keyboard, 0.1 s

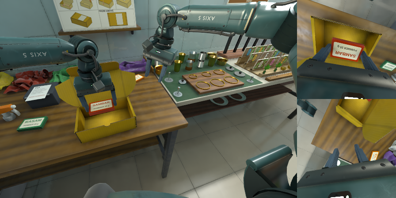R 22 258 453, -20 98 2, -88 -19 43, 50. L -180 327 354, 0 100 0, -94 0 -34, 91. Base. Camera 438, 0 64 77, 100 0 0

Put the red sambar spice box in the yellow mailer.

L> x1
